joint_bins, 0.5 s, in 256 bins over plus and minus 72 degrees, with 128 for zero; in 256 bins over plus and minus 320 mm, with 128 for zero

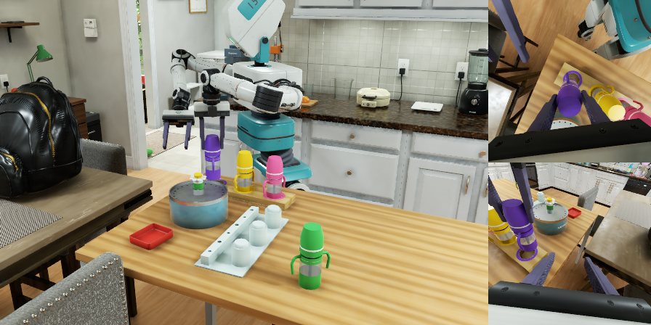R joints 109 38 -121 122 -120 18 40, 450 30 155, 32 72 -62, 91 -41 0, 75. L joints 105 51 -89 126 -75 95 -28, 345 184 187, 1 0 -100, -97 25 -1, 59. Torso joints 397. Base. Camera 877 1780 715, -36 -87 -33, -92 38 0

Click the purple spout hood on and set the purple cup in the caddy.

128 128 128 128 128 128 128 149 127 126 127 131 127 127 133 102 128 128 128 128
